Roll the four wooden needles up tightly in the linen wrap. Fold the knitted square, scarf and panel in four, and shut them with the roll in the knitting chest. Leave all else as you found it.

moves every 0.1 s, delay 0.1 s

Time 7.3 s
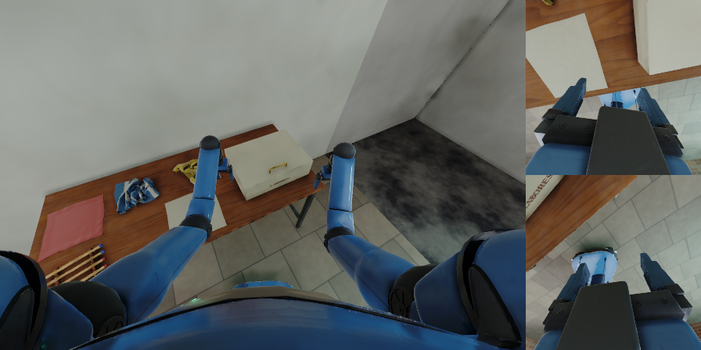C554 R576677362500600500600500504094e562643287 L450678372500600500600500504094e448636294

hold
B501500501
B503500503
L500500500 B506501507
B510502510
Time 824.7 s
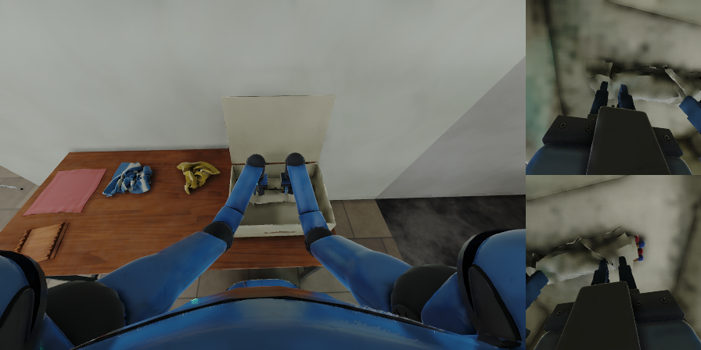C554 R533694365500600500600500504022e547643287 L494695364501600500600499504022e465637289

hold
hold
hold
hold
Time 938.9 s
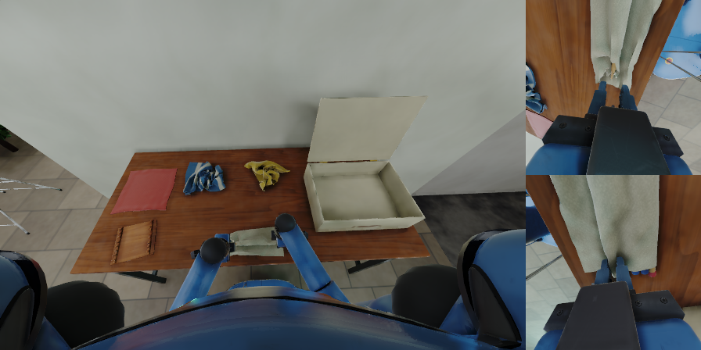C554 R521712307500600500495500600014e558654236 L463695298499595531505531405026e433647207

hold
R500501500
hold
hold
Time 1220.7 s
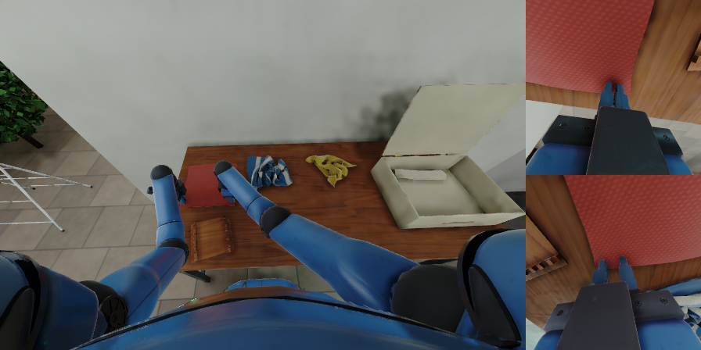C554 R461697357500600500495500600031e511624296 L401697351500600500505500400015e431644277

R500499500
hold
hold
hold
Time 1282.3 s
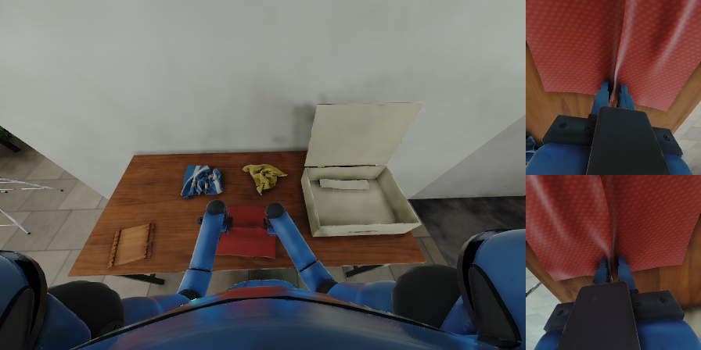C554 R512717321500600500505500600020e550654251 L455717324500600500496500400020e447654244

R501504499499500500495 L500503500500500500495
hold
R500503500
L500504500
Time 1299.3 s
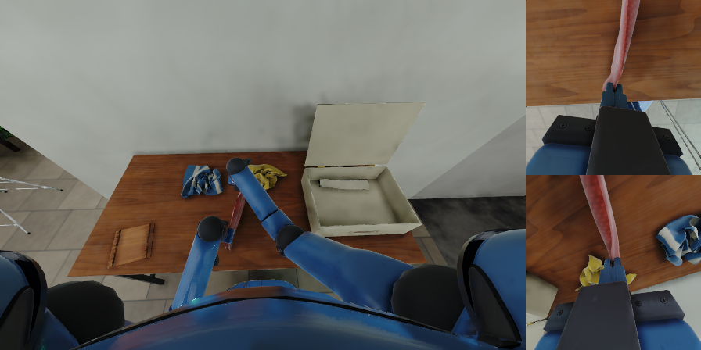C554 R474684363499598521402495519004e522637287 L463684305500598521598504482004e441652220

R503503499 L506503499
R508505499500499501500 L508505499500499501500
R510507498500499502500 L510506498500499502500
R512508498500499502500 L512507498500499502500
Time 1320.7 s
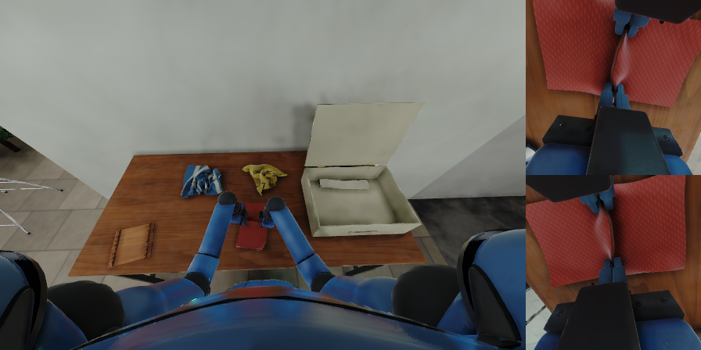C554 R501716329479598503513500599004e549654256 L477716332521598498486501401008e449653255

R500501501
hold
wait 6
R500498500 L499500499
R500495500 L499495498500499500500
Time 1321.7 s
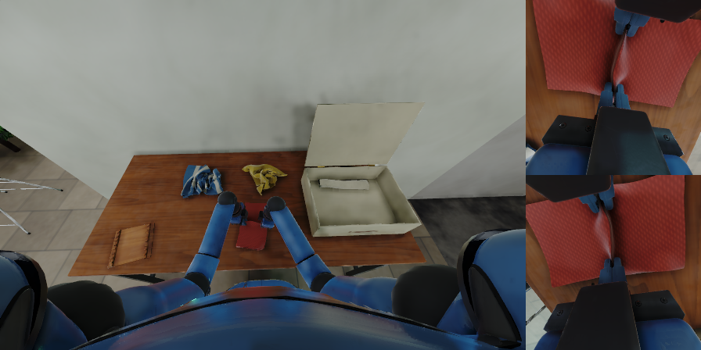C554 R501716329479598503513500599004e549654256 L477716332521598498486501401008e449653255

R500489501501499500500 L499489499501499500500
R500482501502499500500 L499482499502499501500
R501478500503499500500 L499478499503499501500
R501476500503499500500 L500476500503499500500
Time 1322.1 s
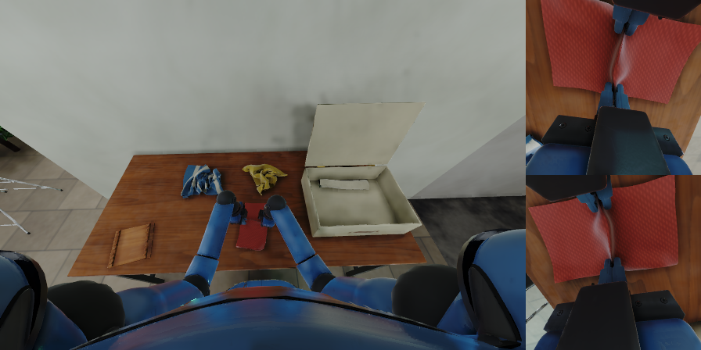C554 R501709329479598505512497599004e549654254 L477710331520598500488503401008e449653252

R501476501504499500500 L501475500504499500500
R502476503504498499500 L501476501504498500500
R502476503505498499500 L501476501505498500500
R502476504505498500500 L501476501505498500500
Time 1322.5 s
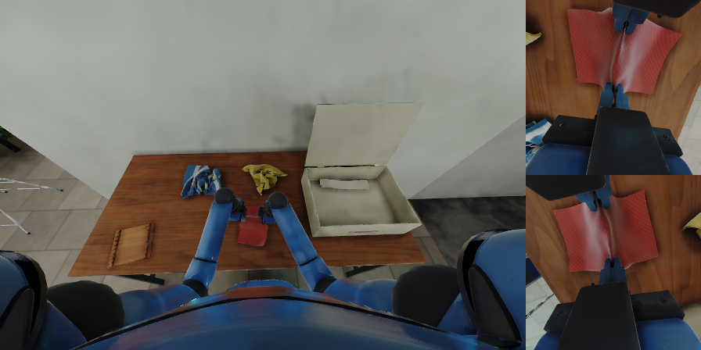C554 R502700330479597510510492599004e550654253 L477701332520598506490508401008e449654251

R503476504505497500500 L502476501505498500500
R504475504506497500500 L503475502506497500500
R505476504506498500500 L504476503506497500500
R506477506506498499500 L505476504506498499500
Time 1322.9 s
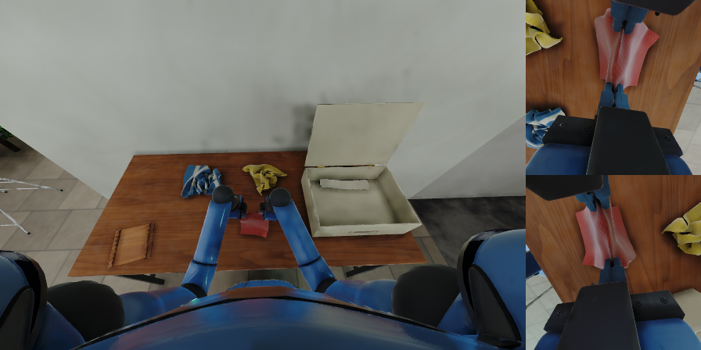C554 R503688331478596518506483598004e550654252 L478689332520597516494517402008e449654248

R508478507506498499500 L506477505506498499500
R509478508506498500500 L508478506506497500500
R510479509506498500500 L509478507506497500500
R511480509505498499500 L510478508506498500500
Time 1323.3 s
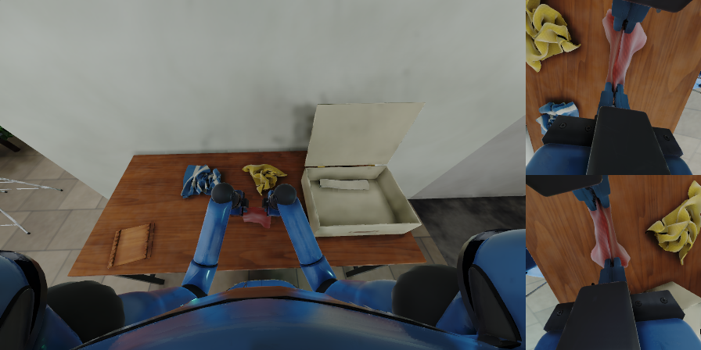C554 R507678335478594526503474597004e550654253 L481679335520595525497526403008e450654250

R511481509505498499500 L510481508505498500500
R510483509505498499500 L509483507505498500500
R508487507504499499500 L507487505
R505491504503499500500 L505490504503499500500
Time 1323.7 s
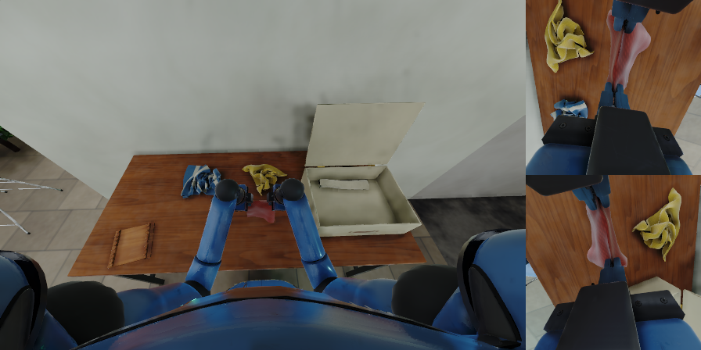C554 R511670338478592531500468595004e550654255 L485670338520593532500532405008e451653252

R503495502
hold
L500500500
hold
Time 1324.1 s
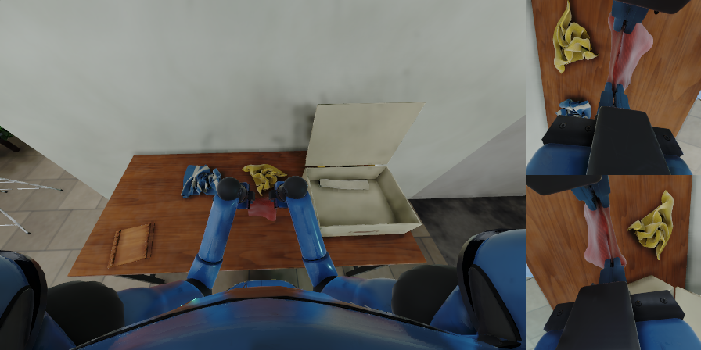C554 R512668339477592533500466594004e550654255 L487669338520592533500534406008e451653253

hold
hold
hold
hold
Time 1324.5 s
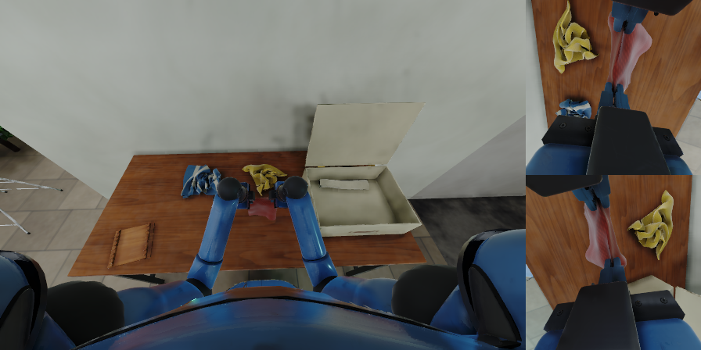C554 R512668339477592533500466594004e550654255 L487669338519592533500534406008e452653253

hold
hold
hold
hold
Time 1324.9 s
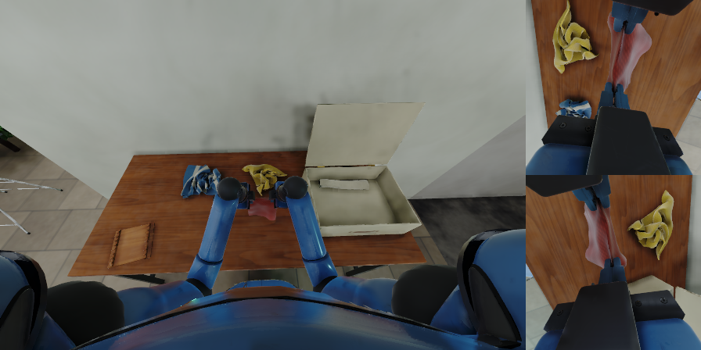C554 R512669339477592533500466594004e550654255 L487669338519592533500534406008e452653253

hold
hold
hold
hold
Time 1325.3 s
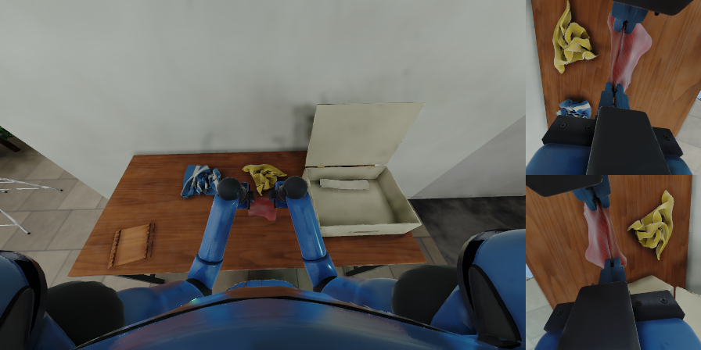C554 R512669339477592533500466594004e550654255 L487669338519592533500534406008e451653253

hold
hold
hold
hold
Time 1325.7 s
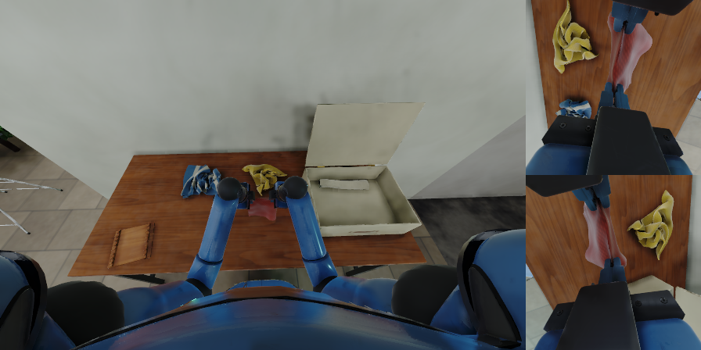C554 R512669339477592533500466594004e550654255 L487669338519592533500534406008e451653253

hold
R504496499502500499500 L503495499501500500500
R507491498503500499500 L506491497503499500500
R511486496504499500500 L510486495505498500500
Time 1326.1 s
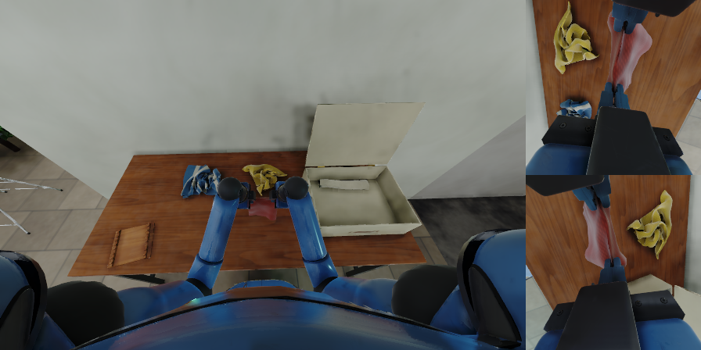C554 R513667339478591535499464593004e551654254 L488667338519592535501536407008e452653253

R515482495505498500500 L514482494505498500500
R519479494506498500500 L518479493506498500500
R521479494506498500500 L520478492506498501500
R522480493506499501500 L521479492506499501500
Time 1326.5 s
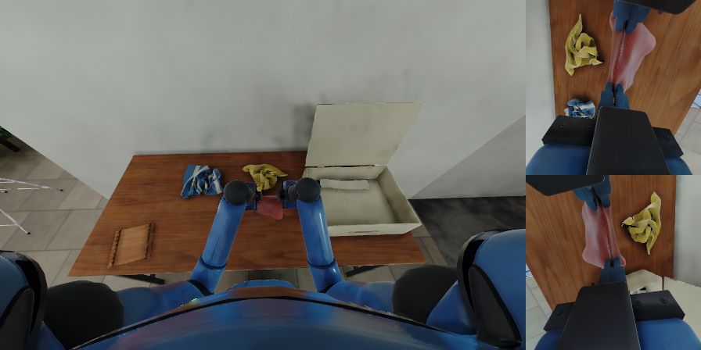C554 R521658337476588541497457590004e552654251 L495659335518589543503543410008e454653253

R523482492506499501500 L522481492506499501500
R523485492505499500500 L522484491505499501500
R521488492504500500500 L520487491504499501500
R516491494503500500500 L516490493503499501500
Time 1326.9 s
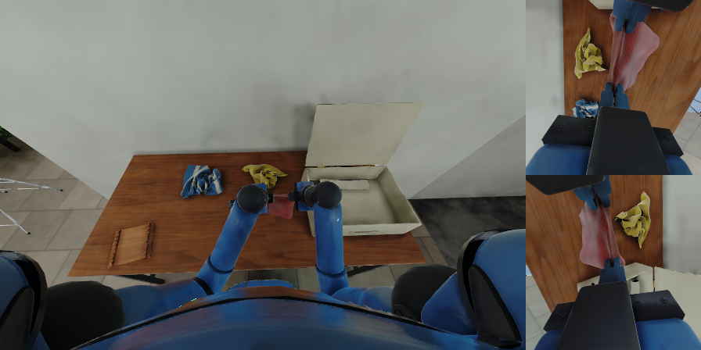C554 R530651333474584547497451587004e554654246 L505652331516586549504549413008e458652254

R511493496502500500500 L511493495503500501500
R506497498 L505496498502500500500
R502499499501500500500
hold
